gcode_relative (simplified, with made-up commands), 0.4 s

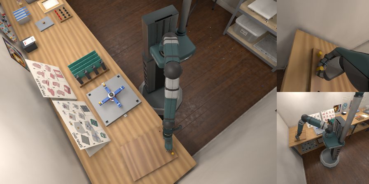R 638 -284 836, 0 0 -100, 89 -46 0, 10, tips 15 31 124, 24 56 125, 6 56 125. Base. Camera 728 -453 2100, -41 10 -90, 40 91 -8

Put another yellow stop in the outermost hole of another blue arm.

G91 G1 X0.1 Y-0.1 Z19.2 A0.0 B0.0 C0.0 S0.0
M100 (thumb) 1.9 11.3 -3.7
M100 (index) -1.3 -5.9 -2.4
M100 (middle) -0.9 -5.4 -1.9
